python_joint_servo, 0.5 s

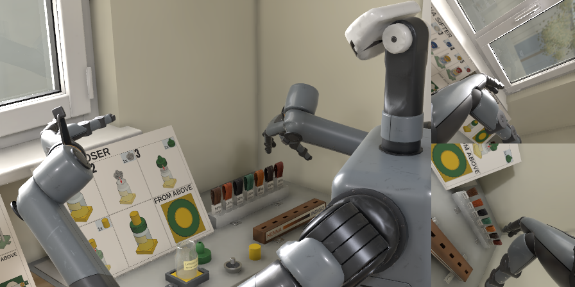R joints -15 61 20 127 24 -91 19, 431 -557 202, -16 -51 -84, 95 -31 1, 96, tips 17 -13 122, 29 106 123, 6 107 125, -13 40 69. L joints 41 35 -8 90 -87 50 -113, 627 45 438, -4 -99 12, -97 7 25, 96, tips 17 13 122, 29 -106 124, 6 -107 125, -18 -107 121. Torso joints 582. Camera -140 1105 839, 40 -86 -33, -91 -41 -3
right.servo_j([-0.265, 1.072, 0.344, 2.210, 0.420, -1.581, 0.340])
right.gripper.move(0.096)
right.move_thumb(0.017, -0.013, 0.122)
right.move_index(0.029, 0.106, 0.123)
right.move_middle(0.006, 0.107, 0.125)
right.move_ring(-0.013, 0.040, 0.069)
left.servo_j([0.715, 0.615, -0.132, 1.578, -1.514, 0.865, -1.971])
left.gripper.move(0.096)
left.move_thumb(0.017, 0.013, 0.122)
left.move_index(0.029, -0.106, 0.124)
left.move_middle(0.006, -0.107, 0.125)
left.move_ring(-0.018, -0.107, 0.121)
torso.move(0.582)

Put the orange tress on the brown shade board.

right.servo_j([-0.171, 1.115, 0.228, 2.065, 0.400, -1.499, 0.340])
right.gripper.move(0.078)
right.move_thumb(0.017, 0.000, 0.124)
right.move_index(0.028, 0.093, 0.125)
right.move_middle(0.006, 0.094, 0.125)
right.move_ring(-0.013, 0.040, 0.068)
left.servo_j([0.716, 0.614, -0.133, 1.576, -1.514, 0.865, -1.972])
